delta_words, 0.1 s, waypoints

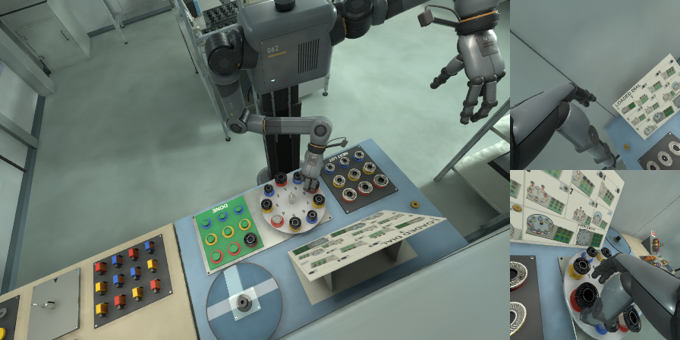R 116 872 493, 0 100 0, -43 0 -90, 62, tips 16 7 123, 27 86 125, 6 86 124, -13 40 67. L 396 442 439, 0 100 0, -24 0 97, 96, tips 17 13 122, 29 -106 123, 6 -107 125, -13 -40 67. Base. Camera 932, -11 83 54, 99 14 0

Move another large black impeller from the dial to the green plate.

R right 1 down 14 tipaway 0 close 11t500506500i499494500m500495500r500500499 L right 0t500500500r500500501 B500500500
